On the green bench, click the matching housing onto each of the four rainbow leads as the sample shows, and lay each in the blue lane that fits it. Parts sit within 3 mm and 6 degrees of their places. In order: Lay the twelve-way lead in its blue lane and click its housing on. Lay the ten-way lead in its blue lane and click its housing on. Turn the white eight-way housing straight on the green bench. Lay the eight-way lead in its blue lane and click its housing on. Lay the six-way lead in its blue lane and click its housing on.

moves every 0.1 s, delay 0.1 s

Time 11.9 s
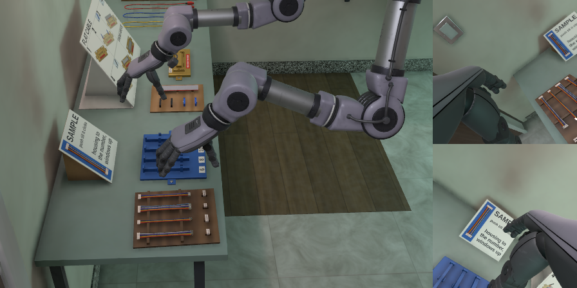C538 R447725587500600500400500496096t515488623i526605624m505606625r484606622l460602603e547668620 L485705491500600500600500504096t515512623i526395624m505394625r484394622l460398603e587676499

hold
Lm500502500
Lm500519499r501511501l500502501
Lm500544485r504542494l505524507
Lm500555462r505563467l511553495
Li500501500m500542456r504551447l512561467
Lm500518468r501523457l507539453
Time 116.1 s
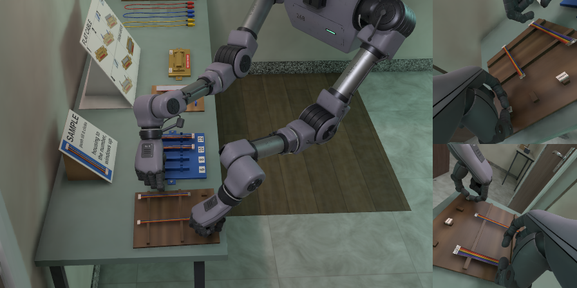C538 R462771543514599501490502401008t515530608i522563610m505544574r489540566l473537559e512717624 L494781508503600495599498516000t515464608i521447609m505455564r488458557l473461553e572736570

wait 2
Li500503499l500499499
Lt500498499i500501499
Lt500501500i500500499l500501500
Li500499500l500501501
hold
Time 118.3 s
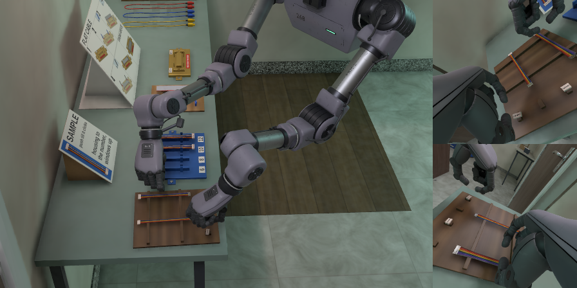C538 R462771543514599501490502401008t515530608i522563610m505544574r489540566l473537559e512717624 L494772508503600495599498516008t515470608i522437609m505456574r489460566l473462559e571735570

L500497500
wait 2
Li500500501
Lt500504506i501494508
Lt499517514i501480516
Lt500532515i503466514
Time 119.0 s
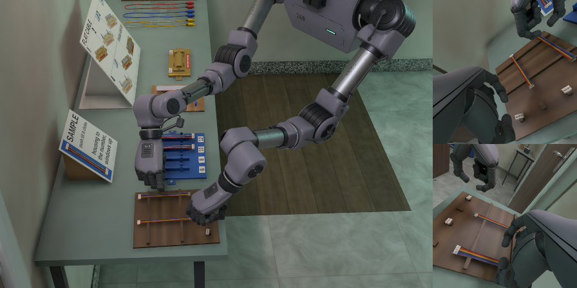C538 R462771543514599501490502401008t515530608i522563610m505544574r489540566l473537559e512717624 L494770508503600495599498516012t515472612i523433615m505456574r489460566l473462559e571735570

Lt500536508i503470507
Lt501526501i502479499
hold
hold
hold
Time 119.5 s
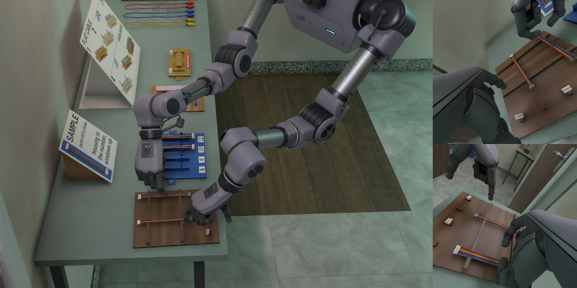C538 R462771543514599501490502401008t515530608i522563610m505544574r489540566l473537559e512717624 L494770508503600495599498516070t515512623i526396625m505456574r489460566l473462559e571735570

hold
R499500502 L499500502 B500501500
R498500504 L497500504 B501504500
R497500506 L496500506 B501507500
R496500507 L496499507 B502510500
R495500509 L495499509 B502512500
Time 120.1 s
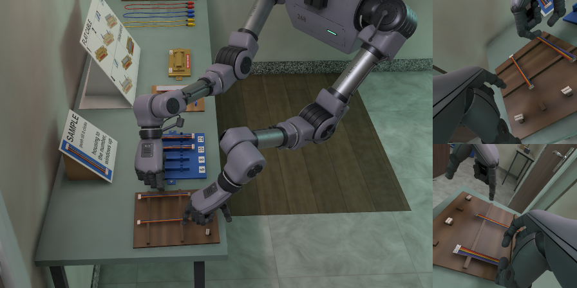C538 R462770544513599500490502401008t515530608i522563610m505544574r489540566l473537559e513718623 L494770508503600495599498516071t515512623i526395624m505456574r489460566l473462559e571735570

R493501511 L494500511 B502513499
R492500512 L493500512 B502514499
R493500512 L493501513500499500500 B502515500
R493500512 L493500512 B503515500
R494500511 L494500510 B503513500
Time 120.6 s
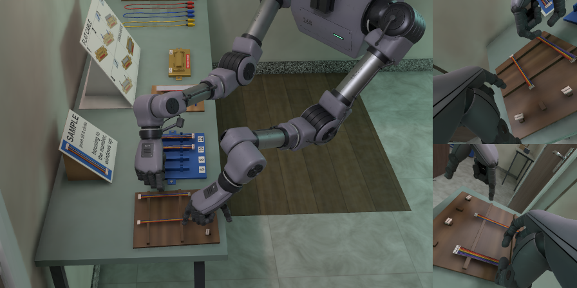C538 R462771543513599500490502401008t515530608i522563610m505544574r489540566l473537559e515721620 L494770508503600495599498517071t515512623i526395624m505456574r489460566l473462559e572735569

R494500509 L494500510 B502511499
R495500508 L495500509 B501510499
R497500507 L497500507 B501508500
R498500504 L498500504 B501505500
hold
